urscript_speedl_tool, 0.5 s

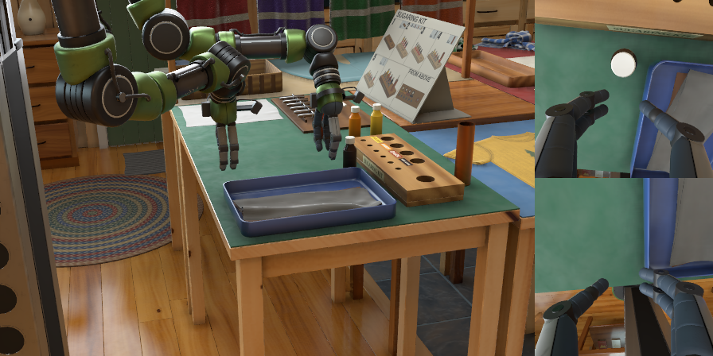R -108 516 1457, 0 100 -1, 24 -1 -97, 42, tips 0 -30 145, 12 29 147, -12 29 147. L 125 516 1510, -1 100 2, 23 2 -97, 42, tips 0 30 146, 12 -29 147, -12 -29 147. Base. Camera 1389, -1 36 93, 100 3 0

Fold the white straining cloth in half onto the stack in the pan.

speedl(in_tool([0.000, 0.000, 0.000, 0.00, 0.00, 0.00]), a=5) # right
rq_move(170) # right
set_thumb([0.000, 0.000, 0.000]) # right
set_index([0.000, 0.000, 0.000]) # right
set_middle([0.000, 0.000, 0.000]) # right
speedl(in_tool([0.000, 0.000, 0.000, 0.00, 0.00, 0.00]), a=5) # left
rq_move(171) # left
set_thumb([0.000, 0.000, 0.000]) # left
set_index([0.000, 0.000, 0.000]) # left
set_middle([0.000, 0.000, 0.000]) # left
set_base([-0.026, 0.216, 0.000])
